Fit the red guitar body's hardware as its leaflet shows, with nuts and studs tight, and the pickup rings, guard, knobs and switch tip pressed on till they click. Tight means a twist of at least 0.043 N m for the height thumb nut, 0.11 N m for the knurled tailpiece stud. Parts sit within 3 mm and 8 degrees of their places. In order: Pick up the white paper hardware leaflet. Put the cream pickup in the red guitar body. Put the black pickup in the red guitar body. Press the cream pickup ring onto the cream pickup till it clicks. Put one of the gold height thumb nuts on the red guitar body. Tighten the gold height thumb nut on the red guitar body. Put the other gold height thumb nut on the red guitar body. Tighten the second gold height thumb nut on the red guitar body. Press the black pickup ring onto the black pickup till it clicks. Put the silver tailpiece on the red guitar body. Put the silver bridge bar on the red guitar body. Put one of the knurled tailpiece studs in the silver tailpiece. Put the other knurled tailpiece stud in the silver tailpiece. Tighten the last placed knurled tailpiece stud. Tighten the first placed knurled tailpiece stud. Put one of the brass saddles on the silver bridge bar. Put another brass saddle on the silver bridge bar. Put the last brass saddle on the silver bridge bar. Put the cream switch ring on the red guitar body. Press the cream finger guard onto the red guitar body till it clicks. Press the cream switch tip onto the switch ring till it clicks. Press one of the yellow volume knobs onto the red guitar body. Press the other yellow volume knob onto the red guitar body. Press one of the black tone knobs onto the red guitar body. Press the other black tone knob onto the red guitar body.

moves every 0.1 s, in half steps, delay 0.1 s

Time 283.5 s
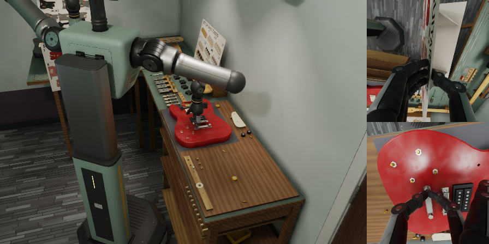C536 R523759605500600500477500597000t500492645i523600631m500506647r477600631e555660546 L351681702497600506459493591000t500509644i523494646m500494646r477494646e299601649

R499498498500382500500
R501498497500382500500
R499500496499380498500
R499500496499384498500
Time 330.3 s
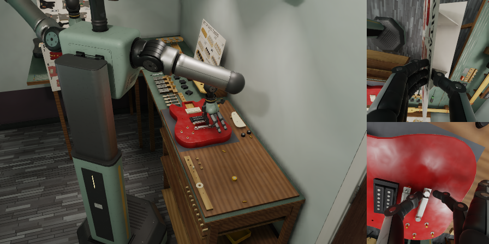C536 R543762610504600494560493420020t500480645i523601631m500518646r477603629e555662549 L351681702497600506459493591000t500509644i523494646m500494646r477494646e299601649

hold
hold
Rt500504500i500502498m500497500
Rt500505500m500495500
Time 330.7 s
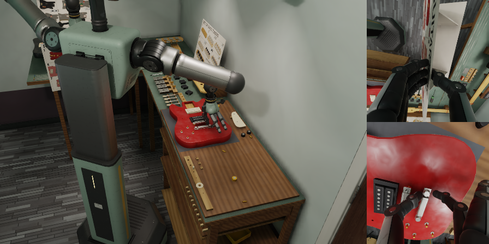C536 R543762610504600494560493420020t500480645i523601631m500518646r477603629e555662549 L351681702497600506459493591000t500509644i523494646m500494646r477494646e299601649

Rt500501500
Rm500495500
Rm500495500
Rm500495500
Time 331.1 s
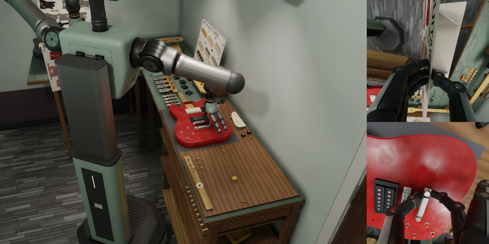C536 R543762610504600494560493420013t500482645i523600632m500512647r477603629e555662549 L351681702497600506459493591000t500509644i523494646m500494646r477494646e299601649

Rt500502499m500499499
R499498498t500511496i500501499m500487494r500497502
Rt500522490i500499501m500472483r500494505
Rt500530483i500496504m500460471r500494505
Rt500523488i500494505m500469479r500494505
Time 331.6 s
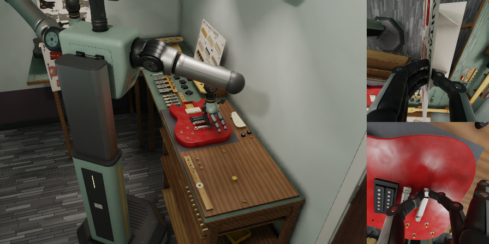C536 R543761610504600494560493420003t500486644i523599632m500507644r477600631e555662549 L351681702497600506459493591000t500509644i523494646m500494646r477494646e299601649

Rt500517491i500494504r500494505
R497502499500512500500t500518490i500495504m500469478r500493505
R497502499500532500500i500496503m500468477r500493504
R497502499500546500500t500519489i500495503m500467476r500493504
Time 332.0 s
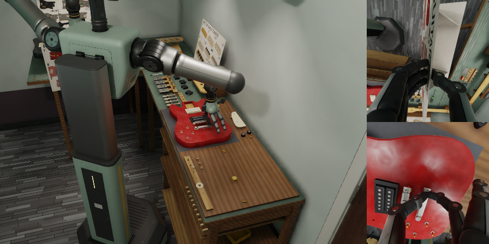C536 R543761610504600494557493418000t500491642i523592638m500506644r477593637e555662549 L351681702497600506459493591000t500509644i523494646m500494646r477494646e299601649

R499502498501550502500t500520489i500498501m500466476r500493504
R499502498501552502500t500520488i500499500m500465474r500493504
R497502499500552500500t500521488i500497502r500493504
R497502499500552500500i500495503m500464473
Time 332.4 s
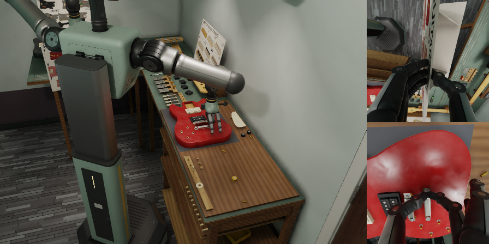C536 R543761610502600493525493403000t500491642i523589640m500506644r477584642e555662549 L351681702497600506459493591000t500509644i523494646m500494646r477494646e299601649

R497502499500552500500
R499502498500542500500
Ri500498501r500498500
hold
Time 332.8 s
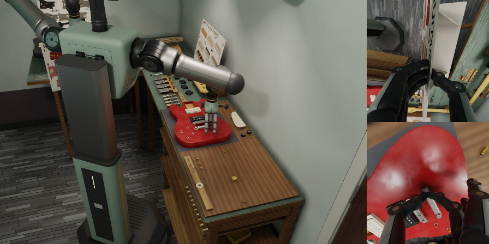C536 R543761610500600493490493401000t500491642i523584643m500506644r477579645e555663549 L351681702497600506459493591000t500509644i523494646m500494646r477494646e299601649

R500502500
Ri500498501
R499498498
hold
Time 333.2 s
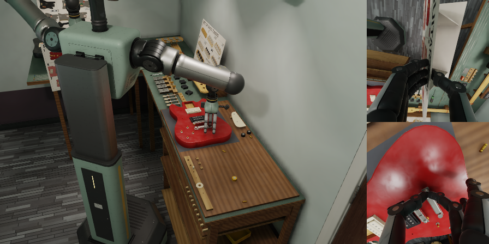C536 R543761610499600493488493401000t500491642i523583643m500506644r477577645e555663549 L350681702497600506459493591000t500509644i523494646m500494646r477494646e299601649

hold
hold
Rt500520488m500466475r500501500
Rt500511495i500507496m500480487r500509496
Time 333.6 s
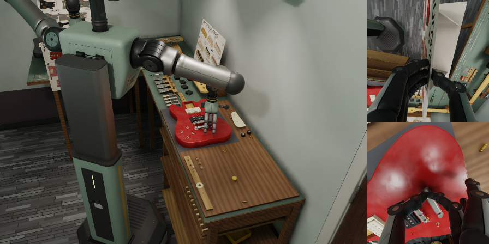C536 R543761610499600493488493401000t500491642i523582644m500506645r477578645e555662549 L351681702497600506459493591000t500509644i523494646m500494646r477494646e299601649

Rt500497501i500516489m500501499r500518490
Rt500490503i500515490m500512502r500518489
Rt500488503i500513491m500514502r500513491
R501500497t500487503i500509493r500510492
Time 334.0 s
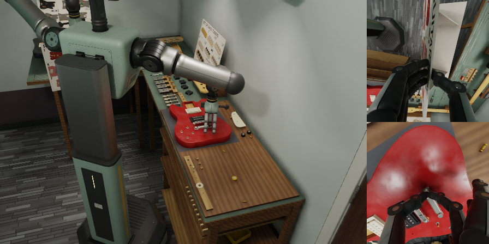C536 R543761610499600493488493401000t500490642i523592638m500506644r477590639e555662549 L351681702497600506459493591000t500509644i523494646m500494646r477494646e299601649

Rt500492502m500505501r500506495
Rt500498501
R499498498t500501500
R499492498
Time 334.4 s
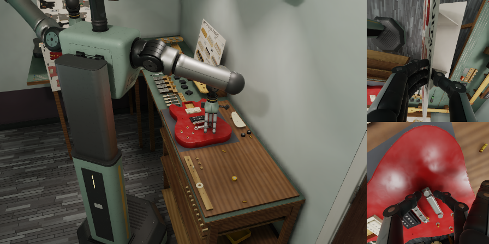C536 R543761610499600493488493401024t500478645i523603629m500519647r477602629e555662549 L351681702497600506459493591000t500509644i523494646m500494646r477494646e299601649

R499484498
R499476498
R499476498e505482504
hold
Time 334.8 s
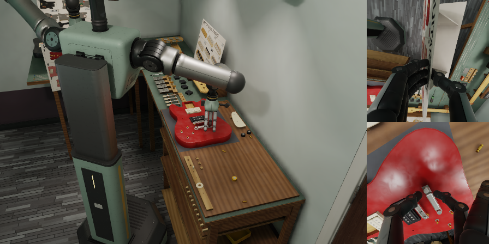C536 R543758610499600493488493401023t500479645i523603629m500519647r477602629e555661548 L351681702497600506459493591000t500509644i523494646m500494646r477494646e299601649

hold
hold
R499498498
R499498498504490499500t500503500m500497500
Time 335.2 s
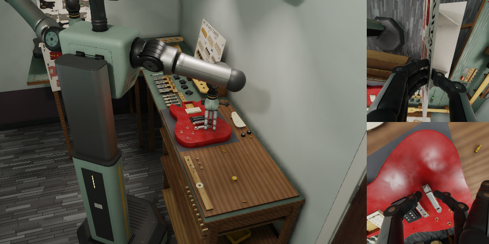C536 R543757610499600493488493401023t500479645i523603629m500519647r477602629e556659549 L351681702497600506459493591000t500509644i523494646m500494646r477494646e299601649

R498498497512464500500t500505500m500495500
R498498494513440501500t500505500m500495500
R499498496507430500500t500505500m500495500
R501498497503430501500t500505500m500495500
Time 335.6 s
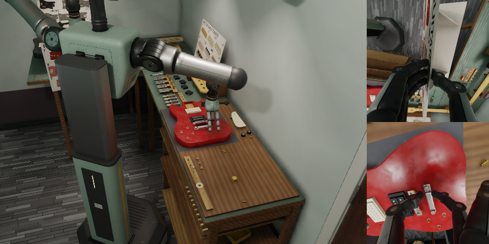C536 R543756610500600499519499402014t500483645i523603629m500515647r477602629e556655545 L351681702497600506459493591000t500509644i523494646m500494646r477494646e299601649

R500498500500430500500t500505500m500495500
R502498499500442500500t500505500m500495500
R501500497500468500500t500505500m500495500
Rt500505500m500495500
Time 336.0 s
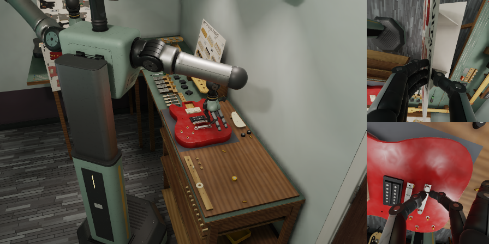C536 R543756610500600500558500419004t500488645i523603629m500510647r477602629e556654545 L351681702497600506459493591000t500509644i523494646m500494646r477494646e299601649

Rt500501499m500498499
R499498498t500502499i500499501m500497499r500498501
R499502498i500498502r500497502
R499508498m500497499r500497502
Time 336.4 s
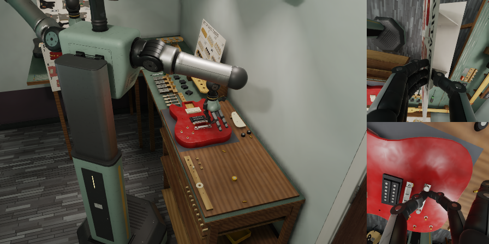C536 R543756610500600500562500421000t500491645i523603629m500507647r477602630e556654545 L351681702497600506459493591000t500509644i523494646m500494646r477494646e299601649

R499516498
R499518498i500499501r500499501
R499514498503518501500
R499504498503558501500
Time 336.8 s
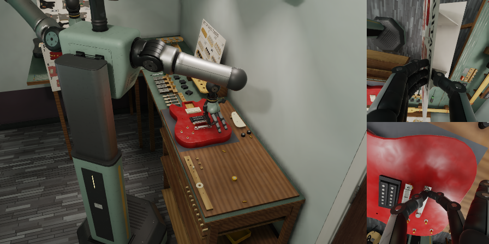C536 R543760610500600500561500421000t500491645i523601631m500506647r477599632e556656545 L351681702497600506459493591000t500509644i523494646m500494646r477494646e299601649

R499500498500592500500r500499501
R496502498500606500500
R499500498500608500500
R499500498501608502500
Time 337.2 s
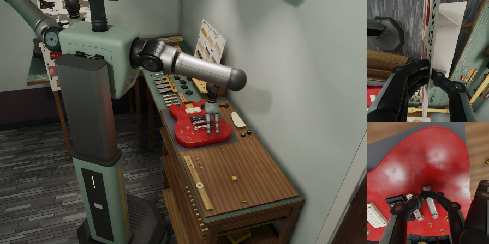C536 R543760610500600500508500400000t500491645i523600631m500506647r477598633e556656545 L351681702497600506459493591000t500509644i523494646m500494646r477494646e299601649

R499500498501608502500
R497500499500608500500
R496502501500608500500
R497502502502610499500
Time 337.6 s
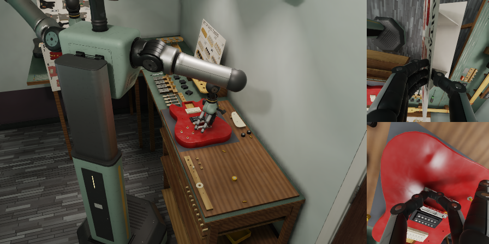C536 R543760610500600500426500433000t500491645i523600631m500506646r477598633e556657545 L351681702497600506459493591000t500509644i523494646m500494646r477494646e299601649

R498502504503608501500
R499502506503606501500
R501502504501608502500
R502502503501608502500
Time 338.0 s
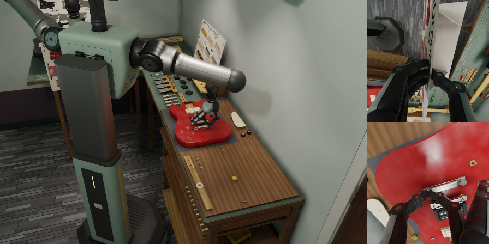C536 R542760610500600500400500498000t500491645i523600631m500506646r477598633e555658544 L350681702497600506459493591000t500509644i523494646m500494646r477494646e299601649

R501502502502610499500
R502502499500610500500
R503502498500608500500
R503502498500610500500
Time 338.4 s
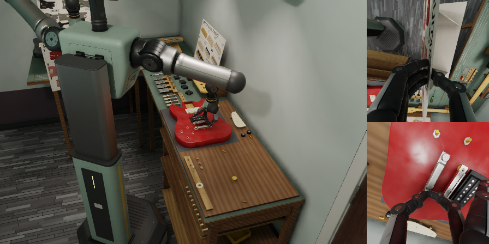C536 R542760611500600500429500570000t500491645i523600631m500506646r477598633e555659545 L350681702497600506459493591000t500509644i523494646m500494646r477494646e299601649

R503500498500608500500
R502500496501606502500
R502502496503608501500e499500503
R499502496500608500500
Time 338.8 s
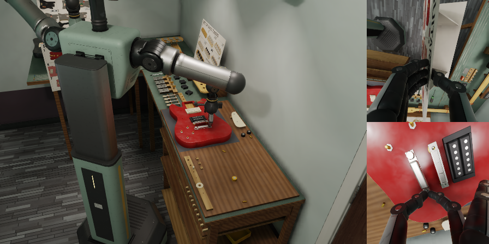C536 R543760611500600500503500600000t500492645i523600631m500507647r477598633e555660544 L350681702497600506459493591000t500509644i523494646m500494646r477494646e299601649

R499500496500590500500
R498502497500550500500
R497502499500516500500
R497500499
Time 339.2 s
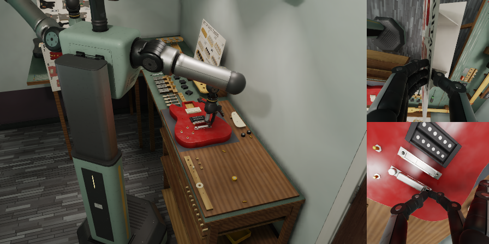C536 R544760611500600500561500579000t500492644i523600631m500507647r477598633e555660544 L351681702497600506459493591000t500509644i523494646m500494646r477494646e299601649

hold
R497498499m500498499
R496492498t500496501i500501499m500502500r500502499
R496486498501480502500t500491501i500502498m500508500r500504497
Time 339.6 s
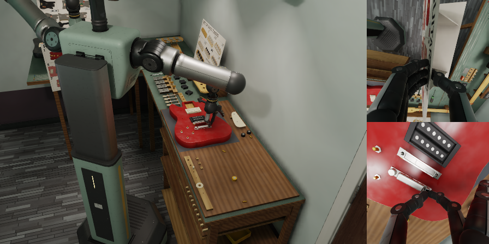C536 R544760611500600500561500579000t500492644i523600631m500507647r477598633e555660544 L351681702497600506459493591000t500509644i523494646m500494646r477494646e299601649

R499488498500436500500t500489501m500511500r500504497
R499492498502398499500t500491500i500503497m500509500
R497496499500386500500
R499498498499382498500
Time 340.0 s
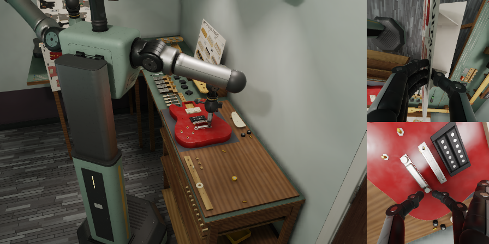C536 R543758611500600501523499597016t500483645i523600632m500516647r477602630e555658544 L351681702497600506459493591000t500509644i523494646m500494646r477494646e299601649

R499500498499384498500i500504497
R498498497500380500500
R498498497500384500500i500502498
R498500497499382498500
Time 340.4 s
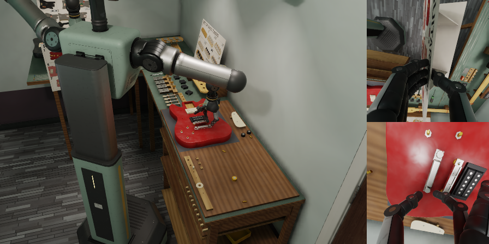C536 R543758611500600500431500572020t500480645i523603629m500518647r477603629e555657544 L351681702497600506459493591000t500509644i523494646m500494646r477494646e299601649

R498500497499384498500
R498498497500382500500
R501498497500384500500
R501498497500382500500
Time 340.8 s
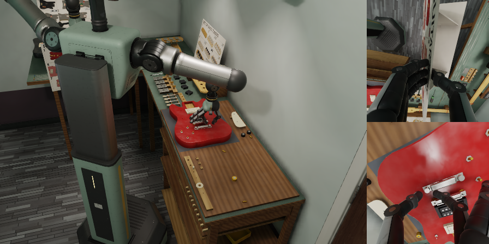C536 R543758610500600500400500494021t500480645i523603629m500518647r477603629e556657544 L351681702497600506459493591000t500509644i523494646m500494646r477494646e299601649

R499498496499382498500
R499500496499384498500
R501500497500382500500
R501498497500380500500
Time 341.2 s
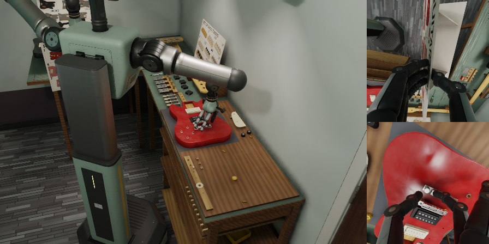C536 R543758610500600500442500419021t500480645i523603629m500518647r477603629e556656544 L351681702497600506459493591000t500509644i523494646m500494646r477494646e299601649

R502498496502384499500
R501500497499390498500
R500502500494412499500
R498504501492428495500
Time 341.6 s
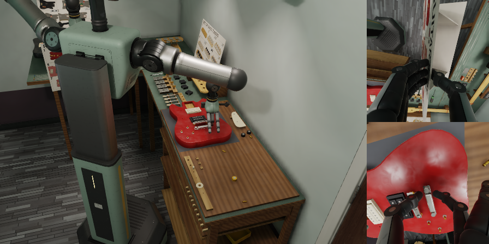C536 R543758610501600499521499402021t500480645i523603629m500518647r477603629e556656544 L351681702497600506459493591000t500509644i523494646m500494646r477494646e299601649

R500506500492438495500
R497508499493448497500
R499510498496472498500
R499512498499492498500
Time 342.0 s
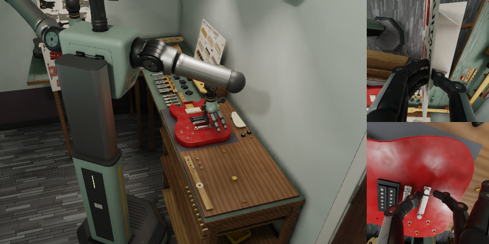C536 R543760610504600495559494419021t500480645i523603629m500518647r477603629e555660548 L351681702497600506459493591000t500509644i523494646m500494646r477494646e299601649

hold
hold
hold
Rt500503500m500497500
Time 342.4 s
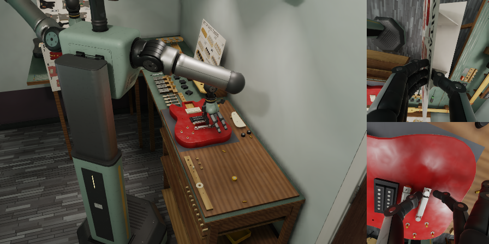C536 R543761610504600495560493420021t500480645i523603629m500518647r477603629e555662548 L351681702497600506459493591000t500509644i523494646m500494646r477494646e299601649

Rt500505500m500495500
Rt500505500m500495500
Rt500500499m500495500
Rt500499500m500495500
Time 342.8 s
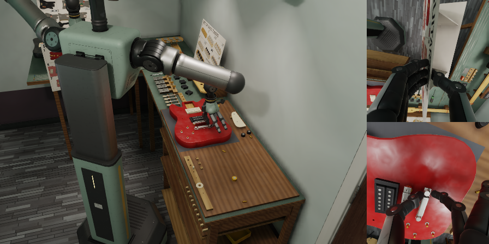C536 R543761610504600495559493420013t500483645i523603629m500514647r477603629e555662548 L351681702497600506459493591000t500509644i523494646m500494646r477494646e299601649

Rm500495500
Rm500499500
Rt500506498i500498502m500492496r500499501
R499500498i500496503r500498502
Rt500507498i500496503m500492497r500497502
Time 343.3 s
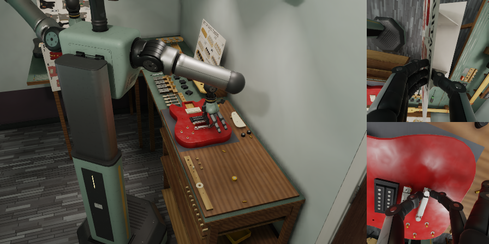C536 R543761610504600495559493420010t500482645i523603629m500510647r477602629e555661548 L351681702497600506459493591000t500509644i523494646m500494646r477494646e299601649

Ri500497503r500497502
Rt500504499i500497503r500498502
R499500498500508500500m500493497r500496503
R499500498500526500500i500499500
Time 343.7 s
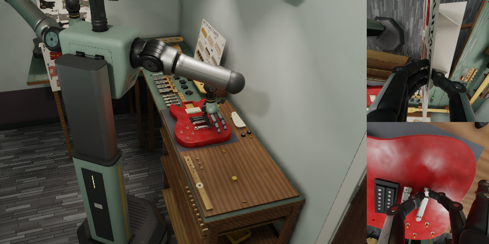C536 R543761610504600495559493420006t500485644i523599633m500509646r477599632e555661548 L351681702497600506459493591000t500509644i523494646m500494646r477494646e299601649

R499500498500544500500i500501499r500498501
R499502498500550500500
R499502498500550500500r500501500
R499500498501552502500
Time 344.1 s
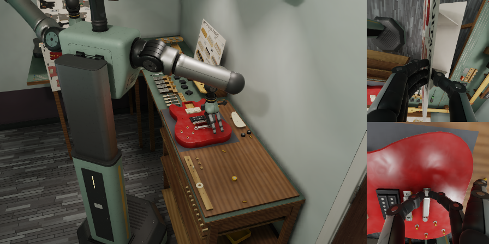C536 R543761610503600494535493407005t500485644i523595636m500508646r477596634e555662549 L351681702497600506459493591000t500509644i523494646m500494646r477494646e299601649

R499500498501552502500e501498502
R499502498500552500500r500501499
R499502498500544500500r500502498
hold
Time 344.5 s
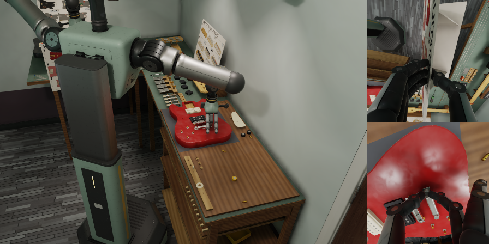C536 R543761610500600493498493400004t500486644i523595635m500507645r477597634e555662549 L351681702497600506459493591000t500509644i523494646m500494646r477494646e299601649

R500502500500506500500i500503497
R500502500500502500500t500503499m500495499
hold
hold
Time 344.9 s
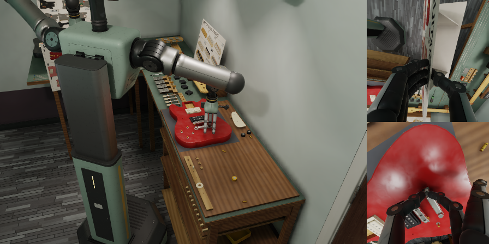C536 R543761610499600493487493401004t500486644i523595636m500507645r477595636e555662549 L351681702497600506459493591000t500509644i523494646m500494646r477494646e299601649

R499500498
hold
hold
Rt500504499m500494498
